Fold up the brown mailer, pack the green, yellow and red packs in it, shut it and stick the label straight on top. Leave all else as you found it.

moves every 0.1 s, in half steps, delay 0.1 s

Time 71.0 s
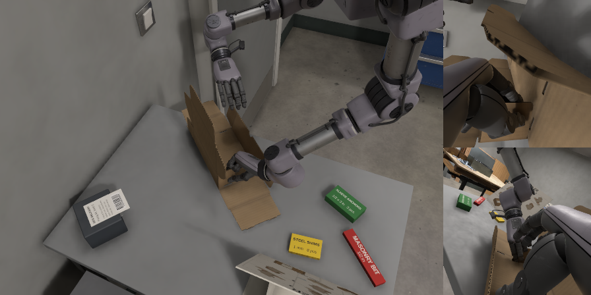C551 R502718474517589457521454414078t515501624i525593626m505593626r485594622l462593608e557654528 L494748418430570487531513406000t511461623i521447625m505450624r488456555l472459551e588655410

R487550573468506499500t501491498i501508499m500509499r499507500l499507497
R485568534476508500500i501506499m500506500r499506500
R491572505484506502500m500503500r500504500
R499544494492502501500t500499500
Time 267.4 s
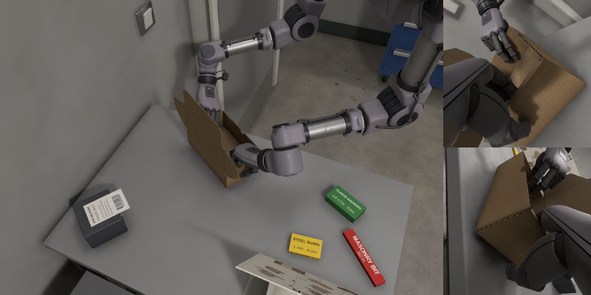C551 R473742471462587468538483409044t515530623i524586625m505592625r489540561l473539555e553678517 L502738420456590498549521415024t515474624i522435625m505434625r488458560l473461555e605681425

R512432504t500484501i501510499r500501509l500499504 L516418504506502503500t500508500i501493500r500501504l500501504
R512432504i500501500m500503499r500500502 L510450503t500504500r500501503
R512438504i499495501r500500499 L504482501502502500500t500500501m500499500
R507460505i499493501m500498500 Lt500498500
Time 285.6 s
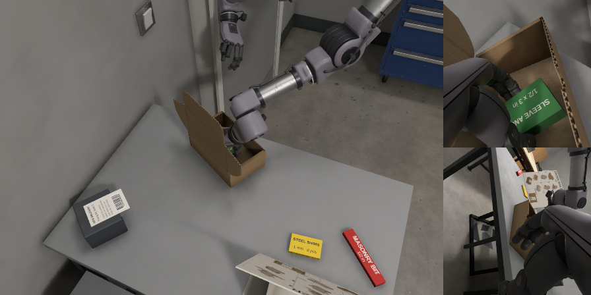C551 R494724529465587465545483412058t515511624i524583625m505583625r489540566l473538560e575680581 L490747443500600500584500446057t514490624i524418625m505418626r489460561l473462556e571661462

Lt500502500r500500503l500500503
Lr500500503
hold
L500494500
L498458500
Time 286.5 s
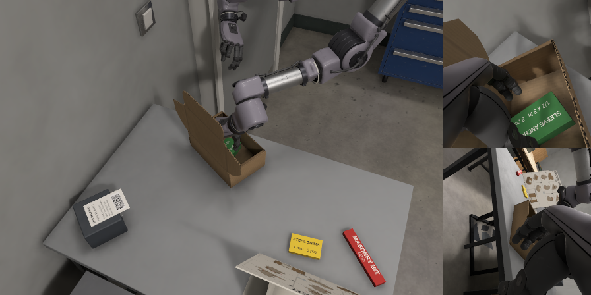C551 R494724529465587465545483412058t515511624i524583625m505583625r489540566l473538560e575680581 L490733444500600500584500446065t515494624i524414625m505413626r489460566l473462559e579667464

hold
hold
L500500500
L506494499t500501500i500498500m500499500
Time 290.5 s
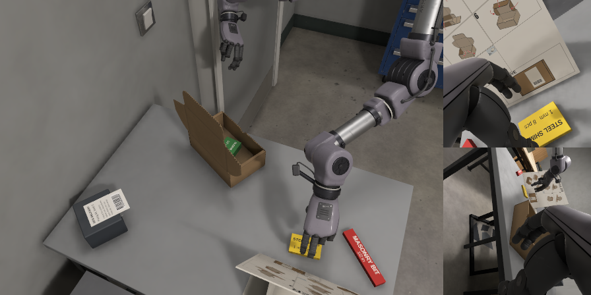C551 R494724529465587465545483412058t515511624i524583625m505583625r489540566l473538560e575680581 L545734360500600500527500596075t514498624i525409625m505408626r489460566l473462559e612668438

L499556504498500500500
L500556502
L497552504
L500532502
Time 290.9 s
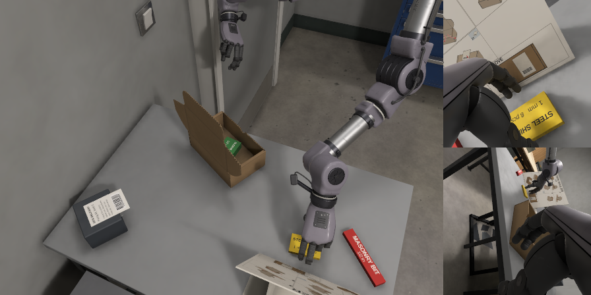C551 R494724529465587465545483412058t515511624i524583625m505583625r489540566l473538560e575680581 L545746361501600500527500596075t514498624i525409625m505408626r489460566l473462559e604668440

hold
hold
Lt501498500i500502500m500501500
Lt501495500i500505500m500505500
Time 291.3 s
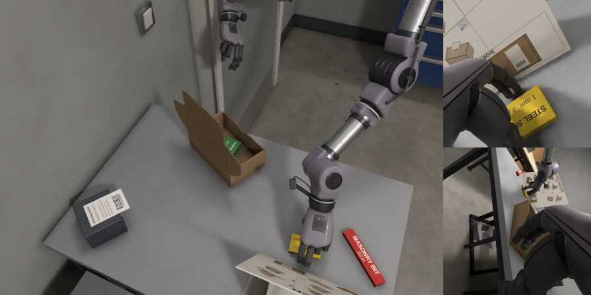C551 R494724529465587465545483412058t515511624i524583625m505583625r489540566l473538560e575680581 L545750361500600500527500596075t514498624i525409625m505408626r489460566l473462559e601667440

Lt500491500i499508500m500508500
Lt500489500i499510500m500510500
Lt500488500i499511500m500511500
Lt500498500i500501500m500502499
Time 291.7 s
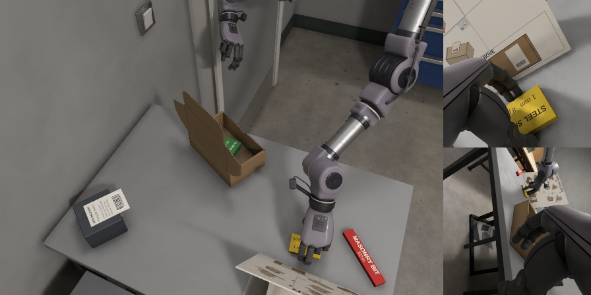C551 R494724529465587465545483412058t515511624i524583625m505583625r489540566l473538560e575680581 L545750361500600500527500596056t515489624i524418625m505417626r489460566l473462559e601667440

Lt501491500i500503500m500503499r500500498l500500499
Lt501481497i499508499m500507498r500500497l500500497
Lt502475495i499512498m500511497
Lr500500497
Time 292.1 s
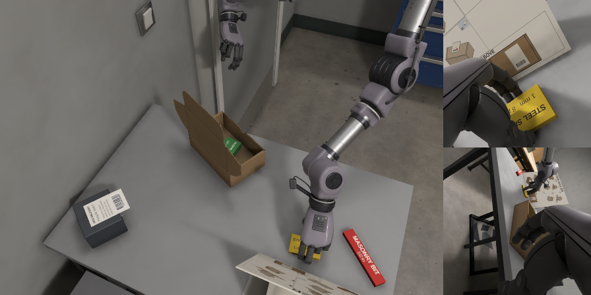C551 R494724529465587465545483412058t515511624i524583625m505583625r489540566l473538560e575680581 L545750361500600500527500596050t515485624i523420625m505420625r489460564l473462557e601667440

Lt502475495i499516498m500515497r500500497l500500498
Ll500500498
Li499515498r500500497l500500498
Lt502474495l500499498
hold
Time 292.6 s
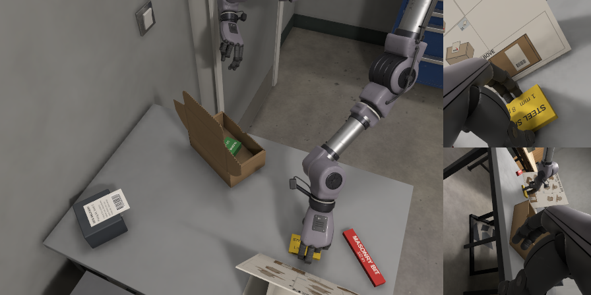C551 R494724529465587465545483412058t515511624i524583625m505583625r489540566l473538560e575680581 L545750361500600500527500596049t515485624i523421625m505421625r489460560l473462555e601667440

L498494502m500513497r500499498l500499498
L492464513503508496500
L486432528505520495500
L481426546509530493500t502475495i499513498m500512497r500499498l500499499
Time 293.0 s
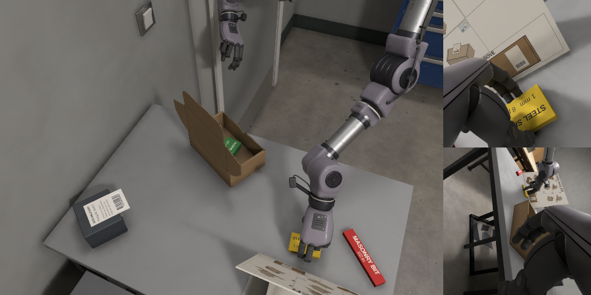C551 R494724529465587465545483412058t515511624i524583625m505583625r489540566l473538560e575680581 L545747362501600500529499596049t515485624i523421625m505421625r488459558l473461552e603668441

L479442559511534492500
L478456565511536492500
L480462566511536492500
L482466564511536492500
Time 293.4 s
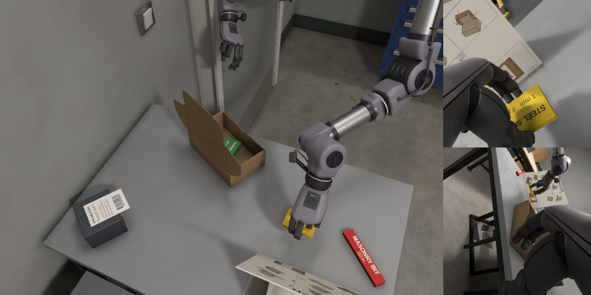C551 R494724529465587465545483412058t515511624i524583625m505583625r489540566l473538560e575680581 L541735374507600505549492587049t515485624i523421625m505421625r488458556l472460551e614671442

L480470564511538494500
L482474564511538496500
L484474562511538496500
L485476558510538498500
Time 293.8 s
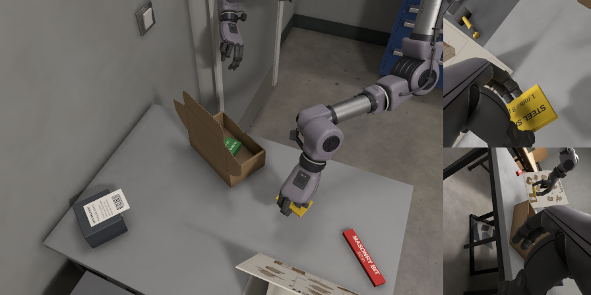C551 R494724529465587465545483412058t515511624i524583625m505583625r489540566l473538560e575680581 L538728387514599509570483570049t515485624i523421625m505421625r488458556l472460551e617672443

L483478558509538497500
L485480558508538499500
L485480558508538501500
L486482554506538501500
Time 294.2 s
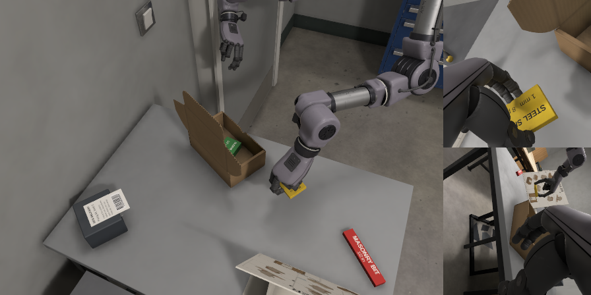C551 R494724529465587465545483412058t515511624i524583625m505583625r489540566l473538560e575680581 L535724400519598510585478548049t515485624i523421625m505421625r488458556l472460551e618673445

L484484554506538501500
L482484550506538503500
L482484550505538505500
L481488548503538505500
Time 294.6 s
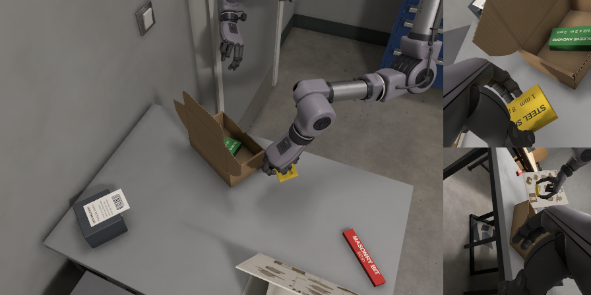C551 R494724529465587465545483412058t515511624i524583625m505583625r489540566l473538560e575680581 L532721411521598508595478522049t515485624i523421625m505421625r488458556l472460551e617674448

L479490547503538505500
L477490545503538507500
L475490543503536507500
L472494540503536509500
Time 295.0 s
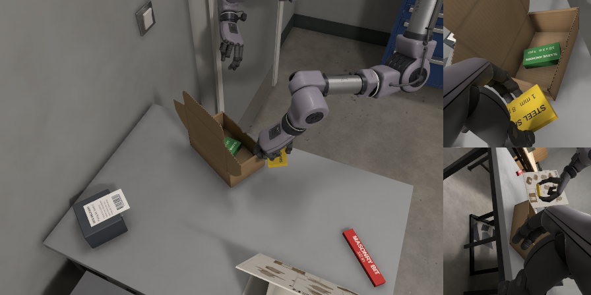C551 R494724529465587465545483412058t515511624i524583625m505583625r489540566l473538560e575680581 L527719421519598505598482494049t515485624i523421625m505421625r488458556l472460551e614675451

L468496540502536510500
L464498539502536510500
L458500538502536510500
L448502539500536512500
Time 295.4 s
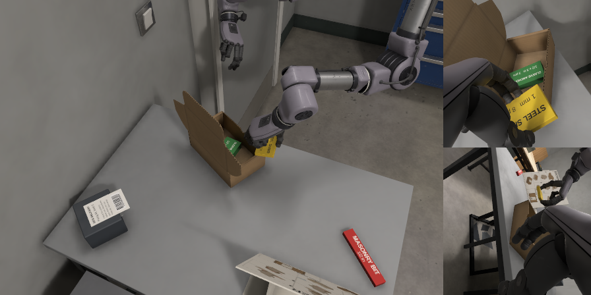C551 R494724529465587465545483412058t515511624i524583625m505583625r489540566l473538560e575680581 L521718429513599502594488468049t515485624i523421625m505421625r488458556l472460551e608675454

L438506537500534514500
L426514537502534512500
L414522535500532512500
L405526536500528510500
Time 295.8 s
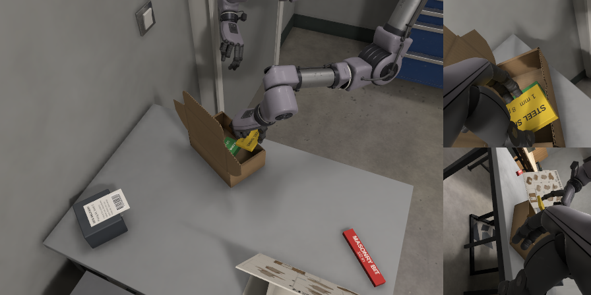C551 R494724529465587465545483412058t515511624i524583625m505583625r489540566l473538560e575680581 L508720437504600500584497445049t515485624i523421625m505421625r488458556l472460551e595673458

L414534533499520504500
L444544522500512502500
L478554509
L502560498
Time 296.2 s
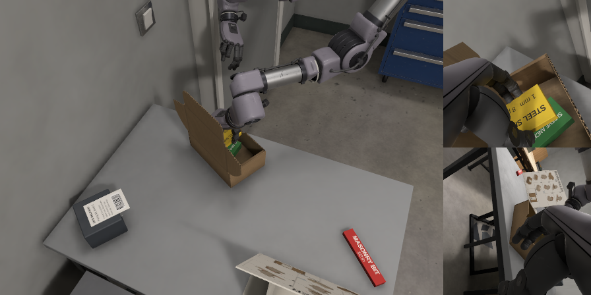C551 R494724529465587465545484412058t515511624i524583625m505583625r489540566l473538560e575680581 L490728444500600501574500432049t515485624i523421625m505421625r488458556l472460551e576664461

L504560499
L500546500
L500534500t502481497i499510499m500509498r500499500
L498516498t501494500i500503500m500503500
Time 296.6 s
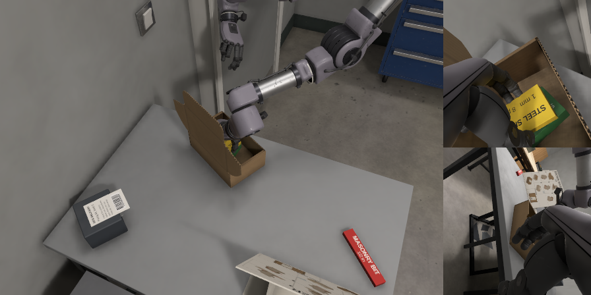C551 R494724529465587465545483412058t515511624i524583625m505583625r489540566l473538560e575680581 L491740444500600501574500432049t515485624i523421625m505421625r488458556l472460551e571660460

Lt500501500i500499500m500499500r500501500
Lr500501500
Li500499500m500499500
L500500500t500500499i500499500m500499500
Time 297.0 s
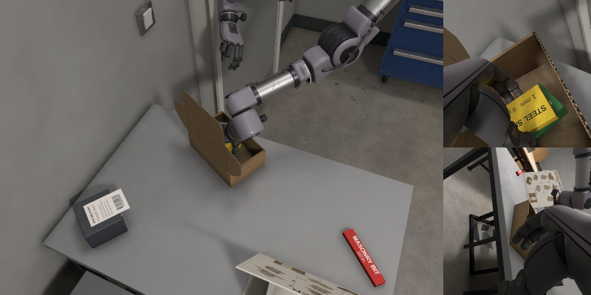C551 R494724529465587465545483412058t515511624i524583625m505583625r489540566l473538560e575680581 L491742444500600500574500433054t515488624i524419626m505419626r488458556l472460551e569659460

Lt500502500i500497500m500497500
Lt500507500i501494500m500494500r500501503l500501502
Lr500501505l500501504
Lt500503500i500497500m500497500r500501508l501502505
Lr500501506l500501505
Lr500500505l500501504
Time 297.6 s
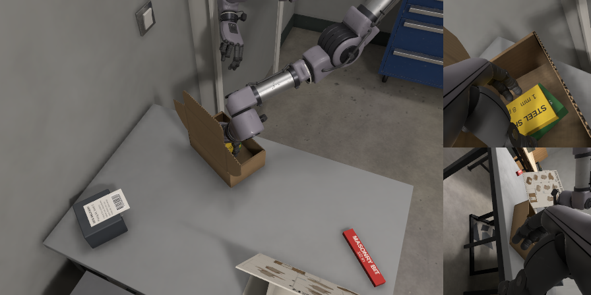C551 R494724529465587465545483412058t515511624i524583625m505583625r489540566l473538560e575680581 L491742444500600500574500433065t515494624i524414626m505413625r489460561l473461555e569659460

hold
Lr500500502
Ll500500501
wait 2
L500470500
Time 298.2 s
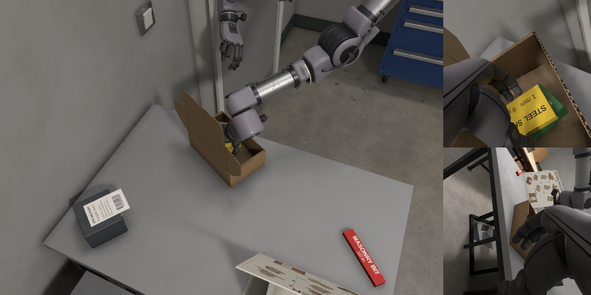C551 R494724529465587465545483412058t515511624i524583625m505583625r489540566l473538560e575680581 L491742444500600500574500433064t515493624i524414626m505413625r489460566l473462559e569659460

L500438500
L502424500
L502430500
L500454500
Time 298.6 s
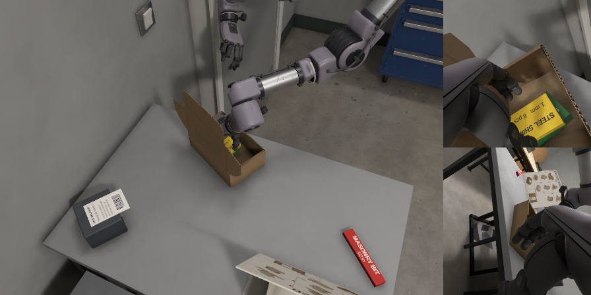C551 R494724529465587465545483412058t515511624i524583625m505583625r489540566l473538560e575680581 L491732444500600500574500433064t515493624i524414626m505413625r489460566l473462560e575663462

hold
L502498500
hold
hold
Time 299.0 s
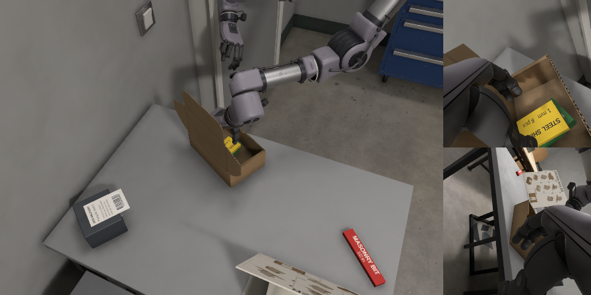C551 R494724529465587465545483412058t515511624i524583625m505583625r489540566l473538560e575680581 L491726444500600500574500433064t515493624i524414626m505413625r489460566l473462560e577665462

L535476493502496500500t500498500i500501500m500502500
L571454485504490501500t500495500i500504500m500505500
L597454472506486499500t500495500
L597466462509486495500t500495500i500504500m500505500
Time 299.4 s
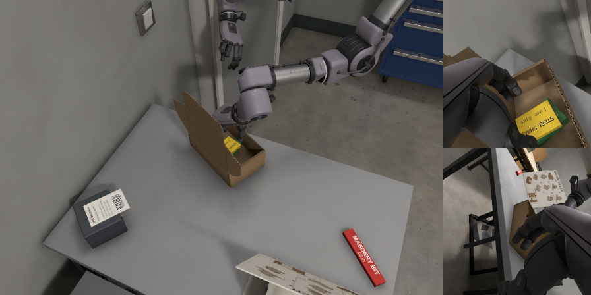C551 R494724529465587465545483412058t515511624i524583625m505583625r489540566l473538560e575680581 L498721442499600501576501435061t515491624i524415626m505415626r489460566l473462560e586670461

L596478452509484495500t500501500i500500499m500501500
L596488444509482493500t500494500i500503500m500504500r500500499l500500499
L597496438509480493500t500499500i500501500m500502500r500499500l500501500
L591500433509480493500t500496500i500503500m500503499r500500499l500500499
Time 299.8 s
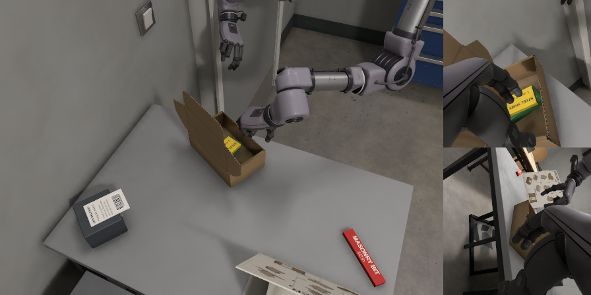C551 R494724529465587465545483413058t515511624i524583625m505583625r489540566l473538560e575680582 L518716433502600506583502445054t515488624i524418625m505419626r489460566l473462559e608674450

L586506430507478495500t500501500m500499500r500500501l500500501
L582510426507478495500m500499500
L577512423505476495500t500501500
L575514418503474494500
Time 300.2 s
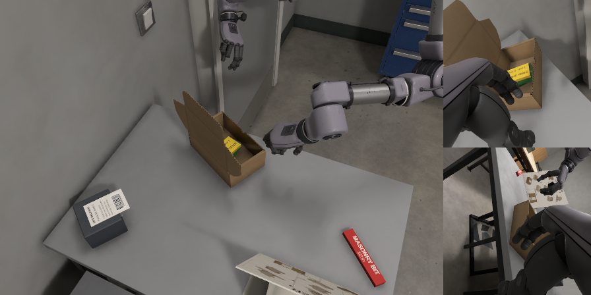C551 R494724529465587465545483413058t515511624i524583625m505583625r489540566l473538560e575680582 L536716419504599512591501458050t515486624i523421625m505421625r489460566l473463560e629666434

L571516418503474496500
L572518414500474498500
L566518411498474498500
L562518410496474497500
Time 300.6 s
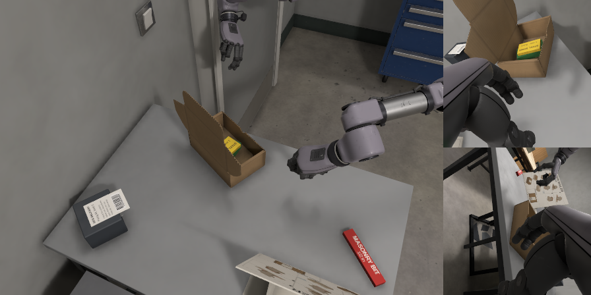C551 R494724529465587465545483412058t515511624i524583625m505583625r489540566l473538560e575680582 L552720402505599515597499476050t515486624i523421625m505420625r489460566l473463560e643653422

L560518410494474499500
L558520410494476501500
L559522408492474501500
L557520408490474500500
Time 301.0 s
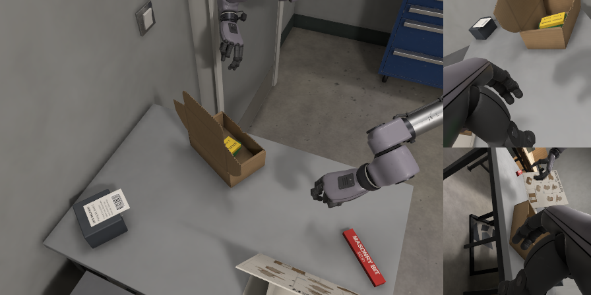C551 R494724529465587465545483412058t515511624i524583625m505583625r489540566l473538560e575680581 L564724383503599512600498495050t515486624i523421625m505420625r489460566l473463560e648643416

L554520409490474500500
L552522409488476500500
L552528411488476500500
L551532419488478500500
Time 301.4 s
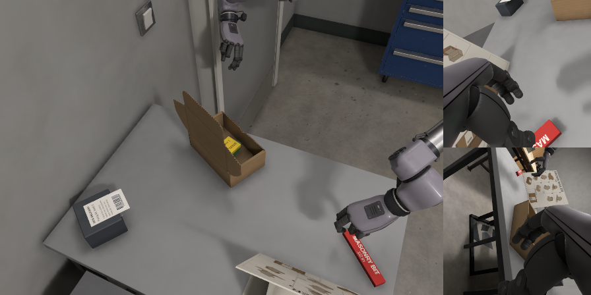C551 R494724529465587465545483412058t515511624i524583625m505583625r489540566l473538560e575680581 L576728363500600506599499514050t515486624i523421625m505420625r489460566l473463560e648641414

L532522450492486501500
hold
hold
hold
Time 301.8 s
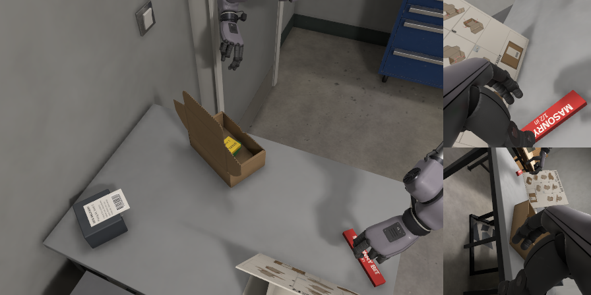C551 R494724529465587465545483412058t515511624i524583625m505583625r489540566l473538560e575680581 L583732351499600500597501524050t515486624i523421625m505420625r489460566l473463560e644643414

L497520508498488498500
L494536511500480500500
L496530514500484500500
L497510504
